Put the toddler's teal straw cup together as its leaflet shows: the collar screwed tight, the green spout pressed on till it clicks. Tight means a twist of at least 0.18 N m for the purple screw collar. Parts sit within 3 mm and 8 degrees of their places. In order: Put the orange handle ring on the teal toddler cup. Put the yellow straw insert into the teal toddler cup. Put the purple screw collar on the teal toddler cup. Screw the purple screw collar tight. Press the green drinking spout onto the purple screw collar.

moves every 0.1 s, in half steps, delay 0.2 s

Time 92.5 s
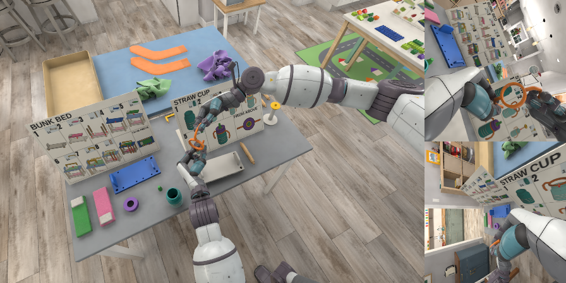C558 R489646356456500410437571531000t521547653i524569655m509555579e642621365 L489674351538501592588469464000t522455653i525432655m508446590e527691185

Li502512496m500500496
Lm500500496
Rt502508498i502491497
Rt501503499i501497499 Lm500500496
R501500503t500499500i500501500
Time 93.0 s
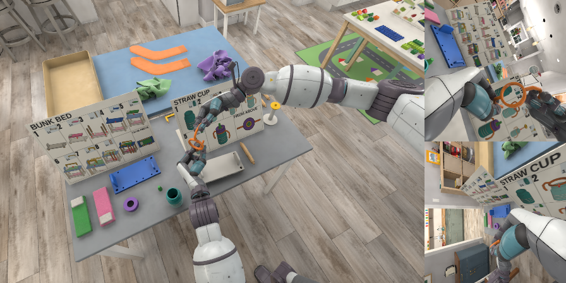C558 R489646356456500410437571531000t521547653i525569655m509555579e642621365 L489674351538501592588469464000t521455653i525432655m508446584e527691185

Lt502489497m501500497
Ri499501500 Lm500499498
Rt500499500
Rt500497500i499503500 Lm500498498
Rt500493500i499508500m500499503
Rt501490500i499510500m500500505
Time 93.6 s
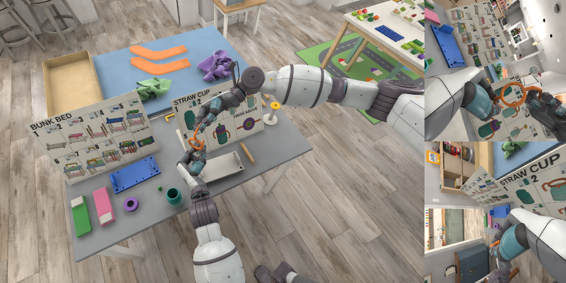C558 R489646356456500410437571531000t521544653i524571655m509555579e642621365 L489674351538501592588469464000t522455653i525432655m509445579e527691185

R503500506t500493500m500497507
R507500516t500496500m500499508
R515500530m500501505
R523500541503500499500m500501505 L498498499
R535502552506500497500 L494496494495502504500e481498493
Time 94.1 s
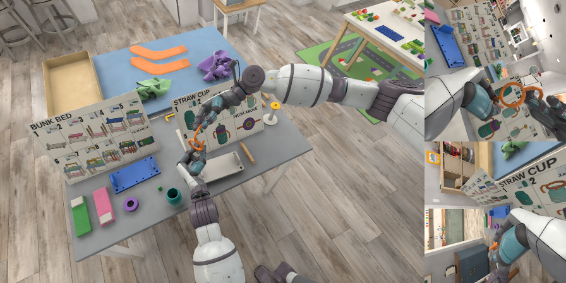C558 R491646359456500410437571531012t521535653i523581655m509554588e642621365 L489674351538501592588469464000t522455653i525432655m509444578e527691185

R544506560510500494500t500502500i500497500m500500504 L489492487491502508500e466496487
R561510563520502489500i500497499m500500502 L480486475480506514500e435490476
R573514561531502483500t501506499i501493498m500500499 L472482465471508518500e406482471
R584516562540502479500t500502500i500499500m500500501 L461478455464510526500
R590524556545500475500t500502500i500498500m500501500 L456484449460512530500
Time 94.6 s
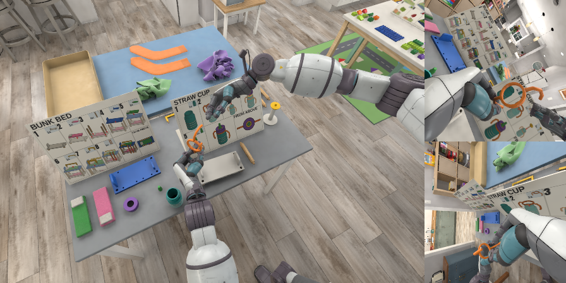C558 R505648376456517412443570542008t521537653i524578654m509554592e651613366 L485672346541517590590473465000t522455653i525432655m509444578e514689181

R593524558547500474500t500504499i500495499m500500498 L454490448457514531500
R594524561547502474500t500499500i500500501m499500500 L454494448455514530500e378450483
R594526561547502474500i500503501m500500501 L457500447454514531500e385446487
R593524558547502474500 L457500447456514532500e395446495
R593526556547502474500 L457502447455514530500e405446501
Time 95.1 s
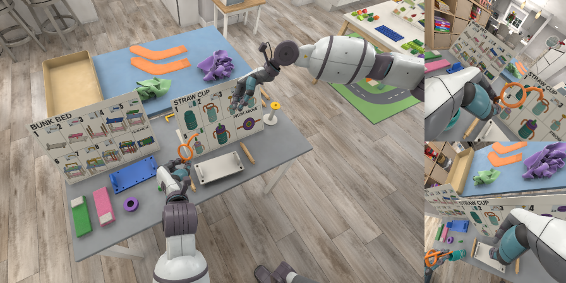C558 R530657393463560429459557571006t522539653i524577655m508554592e666598364 L473672331538560571592485463000t522455653i525432655m509444578e484678175

R593526556547502474500 L456502449455514530500e415446507
R590524556547502474500 L457502450454514531500e424446512
R591530555547502474500 L459508451454514531500e432448514
R591532555547502474500 L461514452454512531500e440452516
R589528554546502473500 L463518456455512530500t503489497
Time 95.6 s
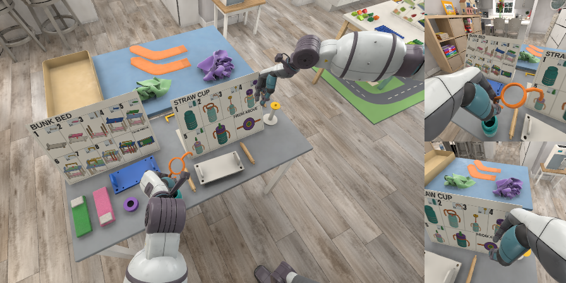C558 R556666409480591464471530591008t521538653i524578655m509555593e679588359 L461675316523590536590495456000t522455653i525432655m509444578e463664175

R580528546542500476500 L469522461459512527500
R565526540534500481500 L472524468465510524500e457462514
R546518529524502486500 L481518477475506516500e464466510
R528514516517502491500 L487510486483504509500
R511506509509500496500 L494504494
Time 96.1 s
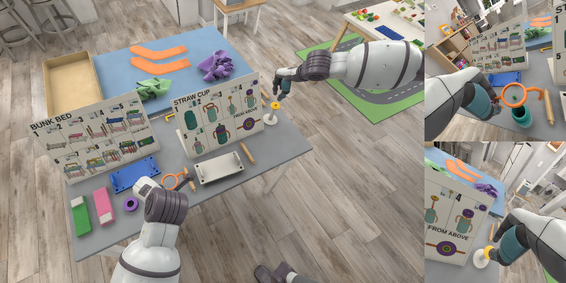C558 R576673423498600496476503597008t521538653i524578655m509555593e686584354 L453680305502600504586500449000t522455653i525432655m509444578e452655178

hold
hold
hold
hold
R500510500 L501510498503500499500
R500520500 L501520498506500497500
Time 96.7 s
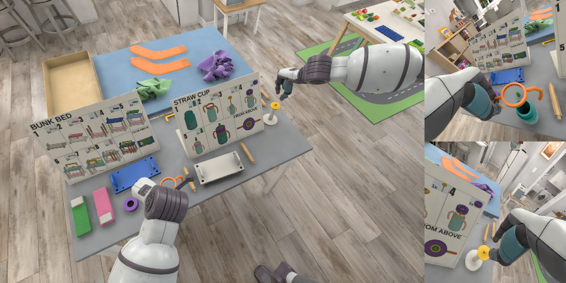C558 R578673424500600500476500597008t521538653i524578655m509555593e687584354 L452681304500600500586500448000t522455653i525432655m509444578e451654179

R499536502 L502536497511500493500
R498546503501500498500 L502546497517500491500
R499548502 L502554497517500491500
R501542503 L501554498515500490500
R502530501500500500500 L501548498513500489500e514506464
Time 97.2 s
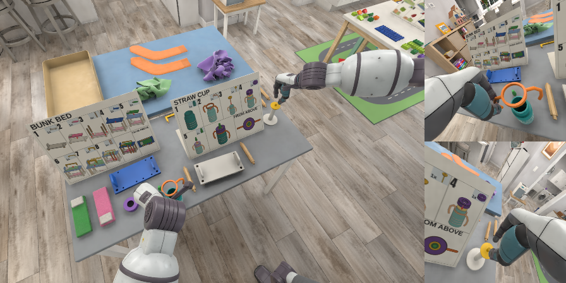C558 R578683425500600500476500597008t521538653i524578655m509555593e684588355 L453691304507599510586500448000t522455653i525432655m509444578e455657170

R500518500 L501544498511500488500
R500506500 L500532500509500492500
L500520500507500495500
L500508500
hold
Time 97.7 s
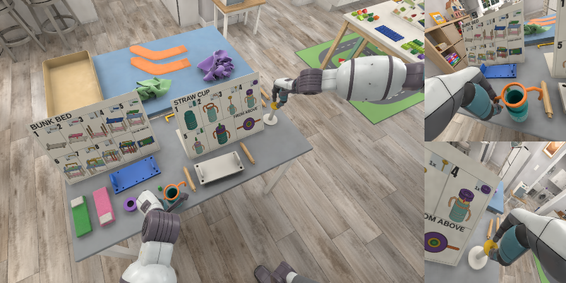C558 R578687425500600500476500597008t521538653i524578655m509555593e683590356 L453701304515597519586497448000t522455653i525432655m509444578e459659164

hold
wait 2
L500502500
L501504498502500501500
L503506499
L500506500
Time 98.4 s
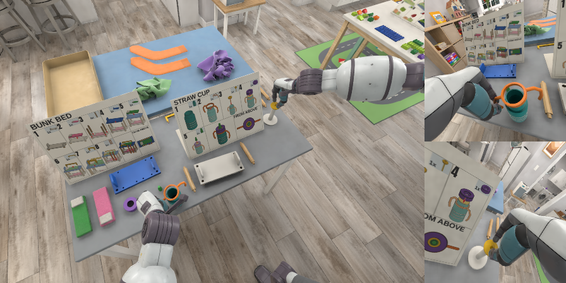C558 R578687425500600500476500597008t521538653i524578655m509555593e683590356 L453701304515597520586498448000t522455653i525432655m509444578e459659163

L499508502
L500510500
L502508501
L503504502
L505500503496500507500
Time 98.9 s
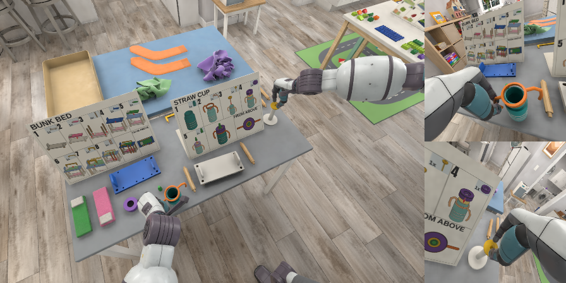C558 R578687425500600500476500597008t521538653i524578655m509555593e683590356 L453704304514597521586498448000t522455653i525432655m509444578e460660163

L503494502488500514500
L501490503483500518500
L499490502481500521500
L500498500484500516500
L498504499e494498518
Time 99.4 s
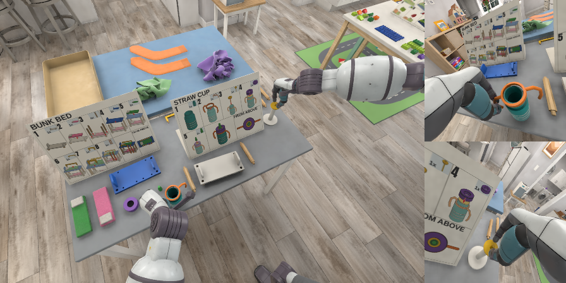C558 R578687425500600500476500597008t521538653i524578655m509555593e683590356 L453702304502599510585503448000t523455653i525432655m509444578e460661169

L499510497e495496504
L498508499
L498508499
L501510498
L501510498
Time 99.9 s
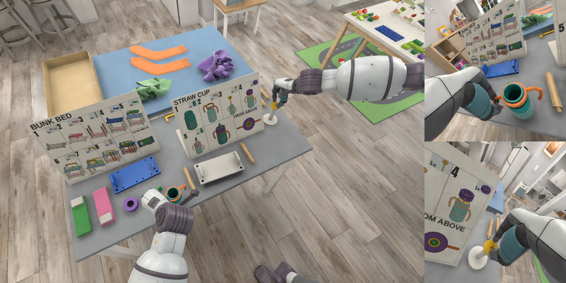C558 R578687425500600500476500597008t521538653i524578655m509555593e683590356 L453704304499600507585504448000t523455653i525432655m509444578e459660171

L498510499
L498508499
hold
hold
hold
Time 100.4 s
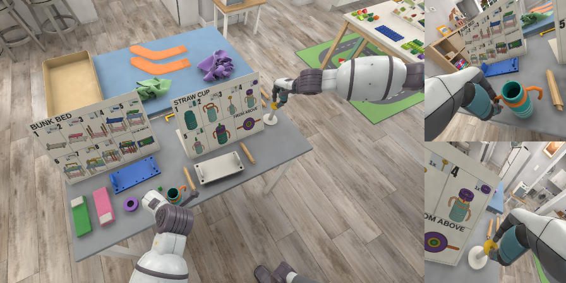C558 R578687425500600500476500597008t521538653i524578655m509555593e683590356 L453706303499600507585504448000t523455653i525432655m509444578e460661170

R500502500
R500504500
R500506500
R500506500
R500508500
R500508500
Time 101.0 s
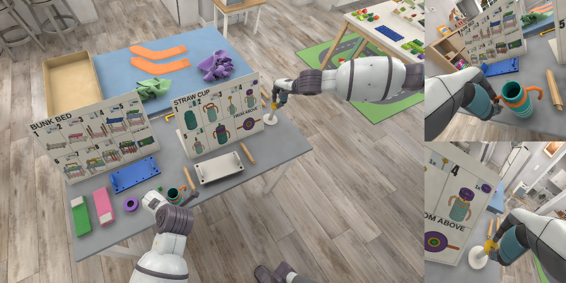C558 R578688425500600500476500597008t521538653i524578655m509555593e683590356 L453706303499600507585504448000t523455653i525432655m509444578e460661170

R500500500i499500500
Lt503488496i501511496
R500500500
hold
Ri500501500
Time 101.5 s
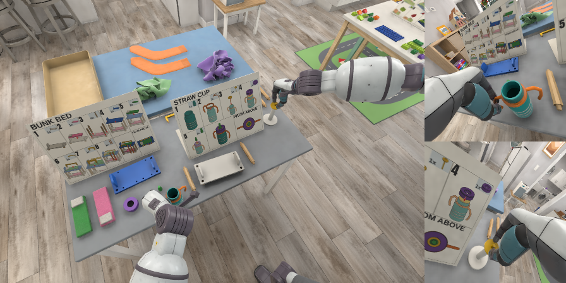C558 R578688425500600500476500597008t521538653i523578655m509555593e683591356 L453706304499600507585504448000t523454653i525432655m509444578e460661170

hold
Rt500502501i500497500
Rt500504500i501495500
Rt500504500i501494500
Rt500505500i501494500
Rt500504500i501494500
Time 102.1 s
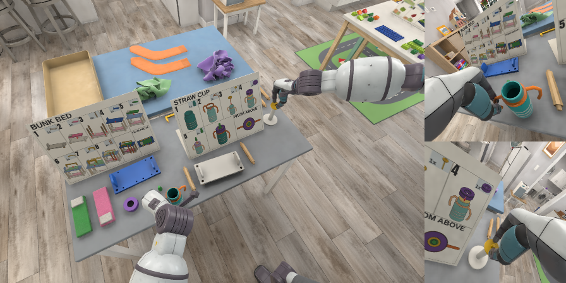C558 R578688425500600500476500597005t521540653i524575655m509555593e683591356 L453706303499600507585504448000t523454653i524431655m509444578e460661170

Rt500504500i501494500
Rt500501500i500497500
Rt500505498i500495498m500500499
Rt501510497i501491496m500499496
Rt501513496i502489495
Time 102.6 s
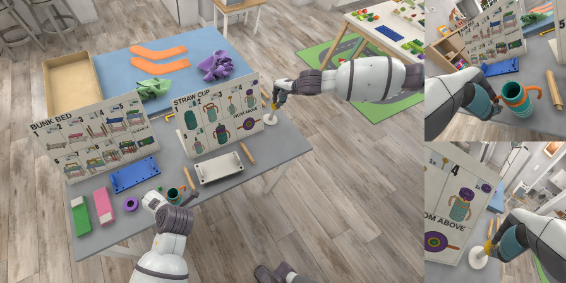C558 R578688425500600500476500597000t521543654i524570656m509555593e683590356 L453706303499600507585504448000t523454653i524431655m509444578e460661170

Ri502489496m500500496
Rm500500496
Rm500500496
Ri502488496m500500496
hold
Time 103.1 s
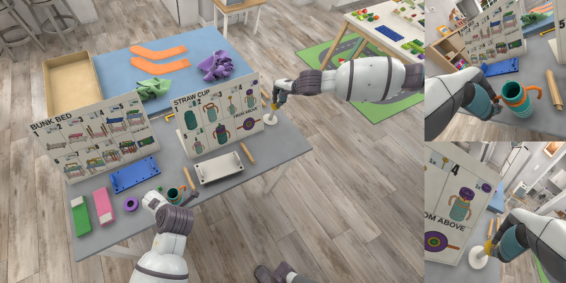C558 R578688425500600500476500597000t521545653i525569655m509554587e683591356 L453706303499600507585504448000t523454653i524431655m509444578e460661170

R500496500m500500496 Lt501493498i501507498
R500486500 L500498500t500499500i500501500
R502470501m500500496 Lt500501500i500499500
R502448501
R500428500m500501498 Lt501501500i500499500
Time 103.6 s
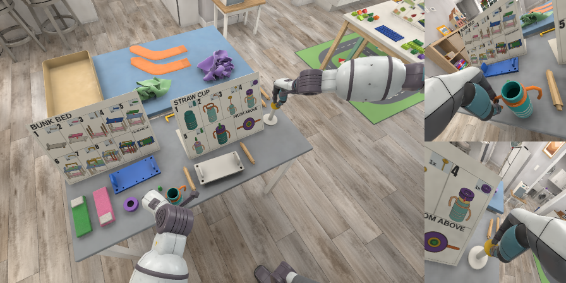C558 R578686425500600500476500597000t521544653i525569655m509554581e684589356 L453706304499600507585504448000t522455653i524430656m509444578e460661170

R498412499 Li500499500
R497408498 L500498500t501504500i500496500
R489412491 L501490498t500508500i499490499m500500502
R475426479 L501478498t499509500i499490499m500502509
R456446461 L499462497m500501506
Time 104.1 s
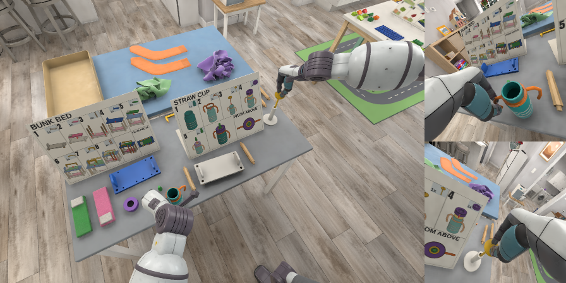C558 R577665424500600501476499597000t521544653i525569655m509555579e688582354 L453705303499600507585504448002t523458653i524427655m509444578e459661170

R434470439 L493450496t499500500i499500500m500501508
R418488423 L479444497500502500500t499502500i499498500m500499505
R406500411 L461450496498506499500t499505500i499495500
R402504406e430548538 L435462493496510500500t500509500i499491500m500500503e459456488
R400506405498500499500e418550538 L413472491496514500500t500511500i499490500
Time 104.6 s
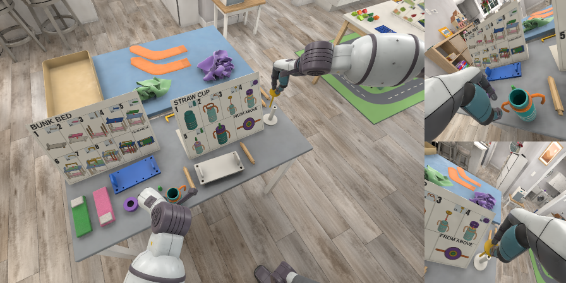C558 R562655409500600501476499597000t521544653i525569655m509555579e679588359 L450694303499600507585505447013t521465653i523419655m509445589e455657170

R399504407e410554536 L399478490497516498500t500511500i499489500m499500502
R400506405t503511496i502489496m500501500 L393482489497516498500t500511500i499489500m499500502
R402502406 L390482490497516501500t500511500i499489500
R402504406 L395484490497516501500t500509500i500492500
R402504406 L404484491498514499500t500505500i500495500
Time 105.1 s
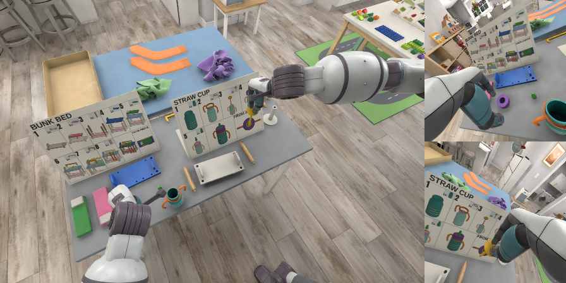C558 R535656384500600500476500597000t522545653i525569655m509556579e655603368 L425687300500600502577502436037t521481653i521402655m508445592e444643165

R402504406 L421488493498510499500
R402504406e367526514 L446492494500508500500
R403504405e361484521 L470496496
R402502406e355448523
R402502406e350430515 L498500499
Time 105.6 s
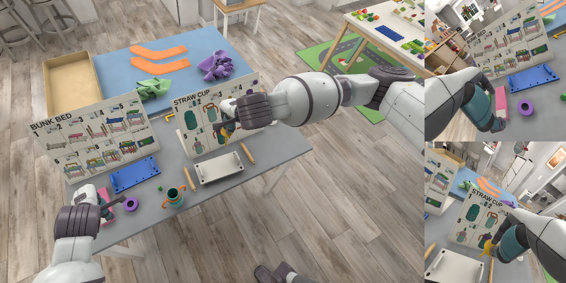C558 R509657358500600500476500597000t522544652i525569655m509556579e620611372 L405684298500600500569500428047t521488653i521396655m508445593e440637164

R402502406e347418504
R404502406e345412492 L500502500500500500500
R403502407e346414478 L500500500
R408502412e356424465
R419500421e381454459
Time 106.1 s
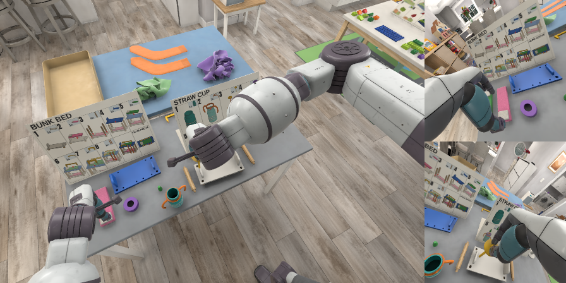C558 R482658333500600500476500597000t522544652i525569655m509556579e578590372 L404684298500600500569500428047t521488653i521396655m508445593e440636164

R433498436e412486461
R454500455
R475500476
R489498491
R498500499
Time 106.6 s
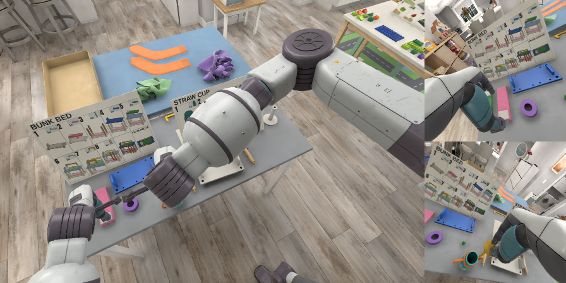C558 R464659316501600500476500597000t522544652i525569655m509556579e556585363 L404684298500600500569500428047t521488653i521396655m508445593e440636164

hold
hold
hold
R498510499502500501500
R497524498
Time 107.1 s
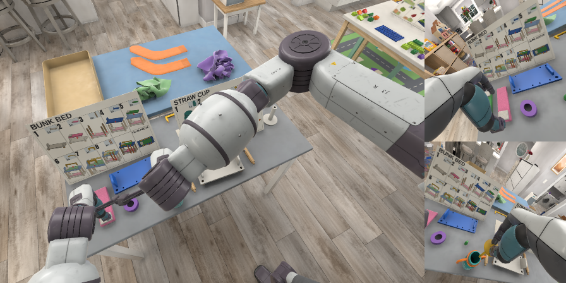C558 R464659315500600500476500597000t522544652i525569655m509556579e556585363 L404684298500600500569500428047t521488653i521396655m508445593e440636164

R497546498503500502500
R495564497502500504500
R498582496
R500582500502500501500
R500566500
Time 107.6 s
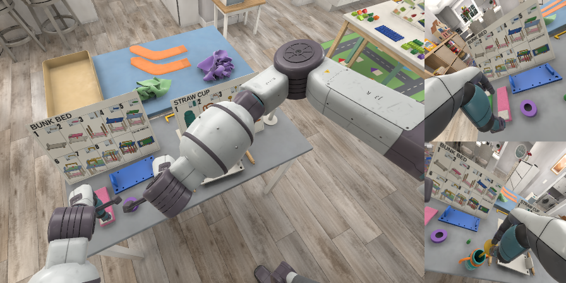C558 R462672315499600501476498597000t522544652i525569655m509556579e554592360 L404684298500600500569500428047t521488653i521396655m508445593e440636164

R500542500
R501520498
hold
R500500500
hold
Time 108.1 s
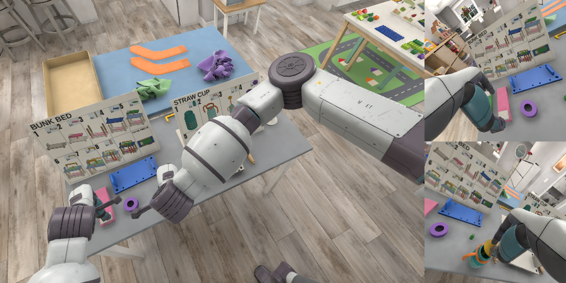C558 R462683314499600502476498597000t522544652i525569655m509556579e553597359 L404684298500600500569500428047t521488653i521396655m508445593e440636164

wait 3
R500502500
R498504499
R498508499
R500510500
R500510500
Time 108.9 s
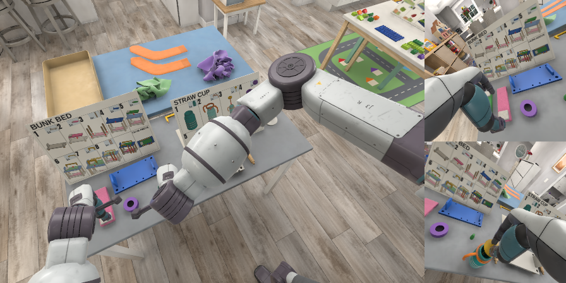C558 R462684314498600502476498597000t522544652i525569655m509556579e553598359 L404684298500600500569500428047t521488653i521396655m508445593e440636164

R500510500
R500512500
R501512498
R501510498
R500510500
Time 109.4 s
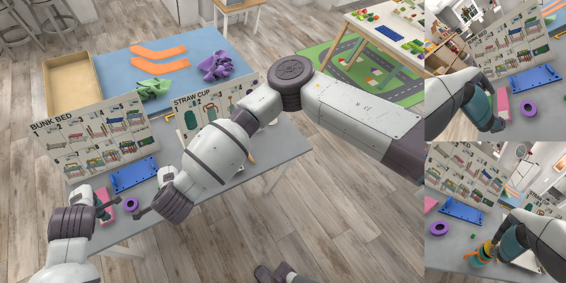C558 R462687314499600502476498597000t522544652i525569655m509556579e553600358 L404684298500600500569500428047t521488653i521396655m508445593e440636164

R500512500
R500512500
R500510500
R499510502
R499510502
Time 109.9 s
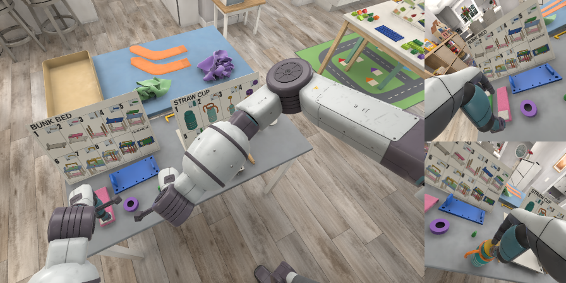C558 R462690314499600502476498597000t522544652i525569655m509556579e553601358 L404684298500600500569500428047t521488653i521396655m508445593e440636164

R500510500
R500500500
hold
hold
hold
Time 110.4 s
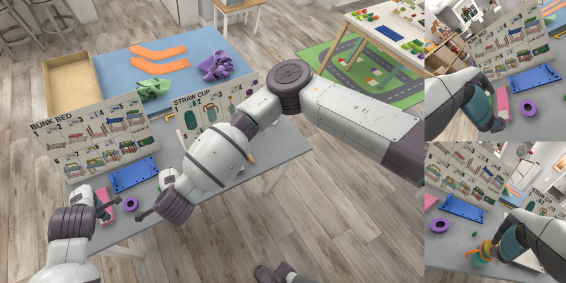C558 R462690314498600502476498597000t522544652i525569655m509556579e553602357 L404684298500600500569500428047t521488653i521396655m508445593e440637164

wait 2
Rt502509498i501492498
R500498500t501503499i500497499
Rt500499500i500500499
Ri500500499
Rt500499500i500501500
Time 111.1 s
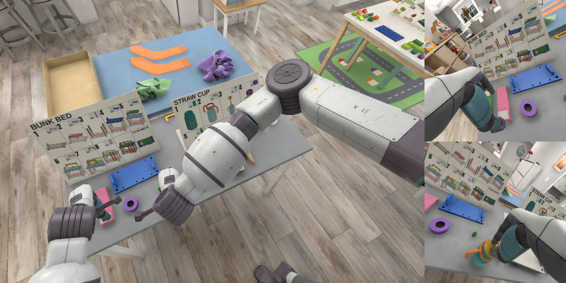C558 R462690314498600502476498597000t522544653i525570655m509556579e553601357 L404684298500600500569500428047t521488653i521396655m508445593e440636164

R500498500i500501500
R500492500t500497500i500503500
R500484500498500499500t500493500i499509500m500499503
R498472503494500499500t500492500i499510500m500499504
R496466507489498498500t500499500i499503500m500499509
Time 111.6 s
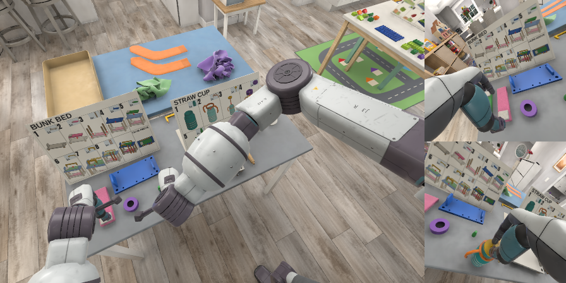C558 R462689314499600502476498597003t522541653i525572654m509556579e553600358 L404684298500600500569500428047t521488653i521396655m508445593e440636164

R492468518478496499500t500498500i499502500
R488476528464496498500t500495500i499504500m500501505
R484486539454494496500t500491500i499509500m500500503
R481496545449492496500t500489500i499511500m500500503
R480500546445492496500t500489500i499511500
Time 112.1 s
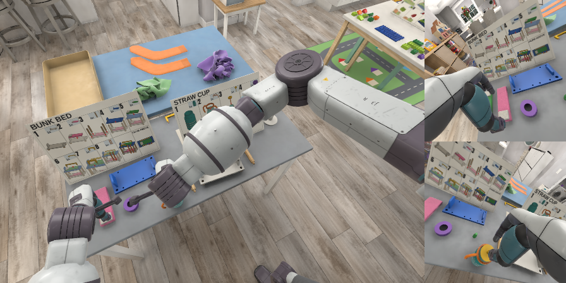C558 R460682318501598482474518595015t522533653i523582655m509555588e563597364 L404684298500600500569500428047t521488653i521396655m508445593e440636164

R479500544444494498500t500489500i499511500m500500502
R483500541450494503500t500488500i499511500m500500502
R493504535460496509500t500488500i499511500
R510508522477498519500t500488500i500511500
R529512510496502528500t500490500i500509500
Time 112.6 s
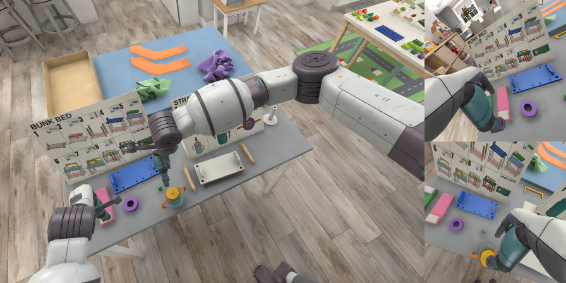C558 R455681327506580440468559575041t522516653i522599655m509555592e574603367 L404684298500600500569500428047t521488653i521396655m508445593e440636164

R546516496511508537500t500495500i500506500
R556518486521510544500
R559522481524510546500
R558520480524512546500
R544516484518510536500
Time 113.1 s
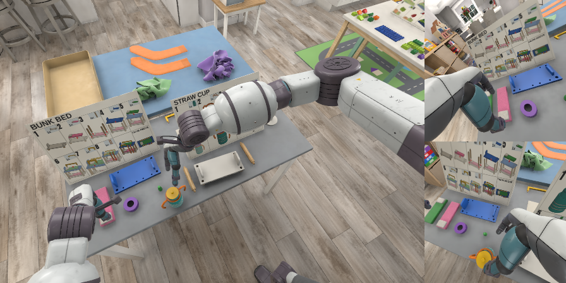C558 R464684328479581444455543578057t521505653i521610655m509555592e600610372 L404684298500600500569500428047t521488653i521396655m508445593e440636164

R528514488511506525500
R518512492509504521500
R518514492508502518500e549546480
R521512491508502518500e558572464
R511506485504500516500e556596447
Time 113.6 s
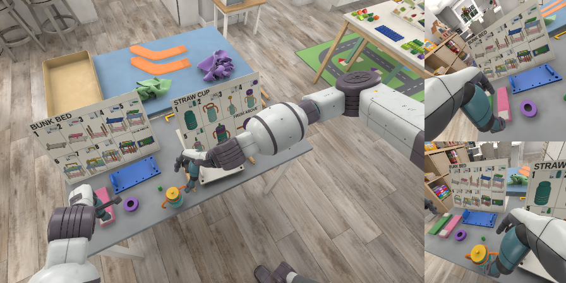C558 R472688326455579458452518586057t521505653i521611655m509555592e617622368 L404684298500600500569500428047t521488653i521396655m508445593e440636164

R495502476502498513500e543610430
R489498480498498511500e534614418
R497502494499500509500e540610410
R515514511500504507500e547606402
R524516523e547592402
